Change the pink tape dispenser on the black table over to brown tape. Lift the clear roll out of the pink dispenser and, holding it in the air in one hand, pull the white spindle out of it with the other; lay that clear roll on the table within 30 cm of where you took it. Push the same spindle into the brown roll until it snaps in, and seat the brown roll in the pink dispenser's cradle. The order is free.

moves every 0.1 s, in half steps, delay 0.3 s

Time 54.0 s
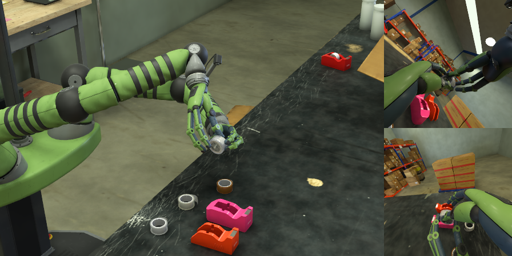C529 R511696598555573460440502420048t523556644i526617643m506621644e406683622 L500705597446495416420534549038t524437642i524382641m505386643e481730746

R519540515475504518500i499501499
R513536510474504516500t500499500i498502499
L496498499
Rt500498500i499501499
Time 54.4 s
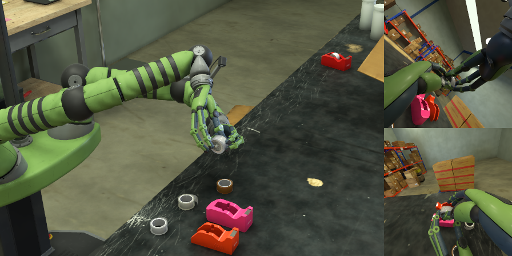C529 R514699600551573455439495421045t523560643i526619643m506621644e411687633 L501705598446495416420534549038t525436641i523382641m505386643e481730746

Rt500498500i499501499
R496498499
Rt499498501i499499500
hold
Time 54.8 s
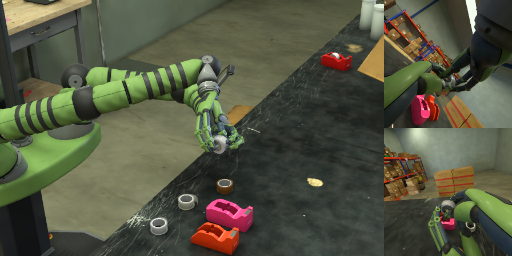C529 R516703600546571448438483423047t523558643i525621642m506621644e413690638 L501705598446495416420534549038t525436642i523381640m505385643e481730746

Rt501508498i500499500
Rt502512496
Rt502512496
Rt501510496
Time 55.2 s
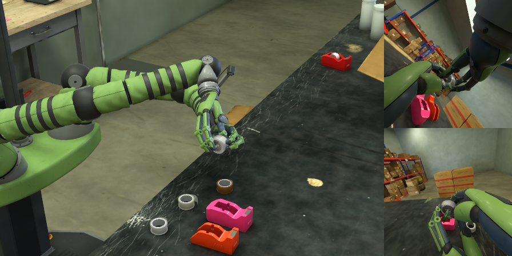C529 R516703600546571447438483423049t522556644i524620641m506621644e413690639 L501705598446495416420534549038t525436642i523381640m505385643e481730746

Rt501508497
Rt501510496
Rt502511495
Rt502511495
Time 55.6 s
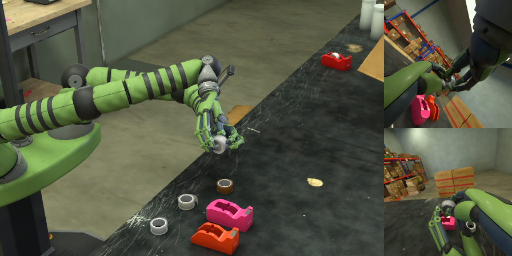C529 R516703601546571447438483423037t524568640i524620641m506621644e413690639 L501705598446495416420534549038t525436642i523381640m505385643e481730746

Rt501509495
Ri500498500
Rt501507496i500496501
Rt501508495i500494502
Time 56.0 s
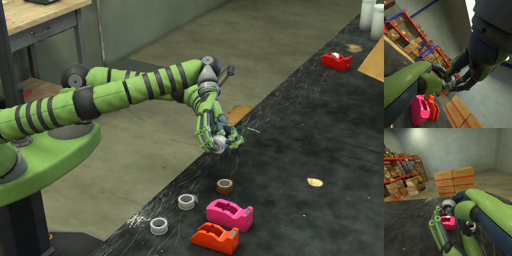C529 R516703601546571448438483423030t526576637i524622641m506621644e413690639 L500705598446495416420534549038t525436642i523381641m505385643e481730746

Ri500495502
Ri500496502
hold
R493496499
